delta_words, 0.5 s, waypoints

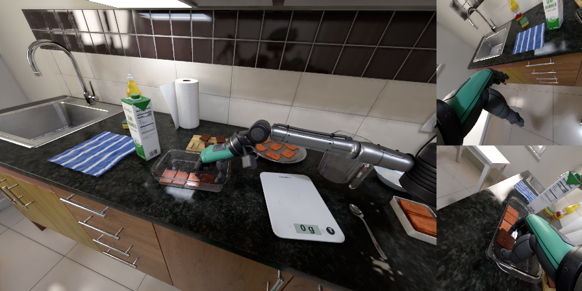R -14 359 356, -12 99 4, -98 -12 17, 26, tips 15 19 124, 15 76 125, 7 44 66, -10 41 59, -22 40 54. L -494 157 43, 0 100 0, 31 0 -95, 96, tips 15 12 123, 21 -106 124, 4 -106 125, -13 -107 122, -28 -104 102. Base. Head -19 25. Camera 1294, 3 55 84, 100 -5 0

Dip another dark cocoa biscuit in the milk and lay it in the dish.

R right 0 open 4t500497500i500501500m500500506r500500504l500499503 L right 0 B500500500
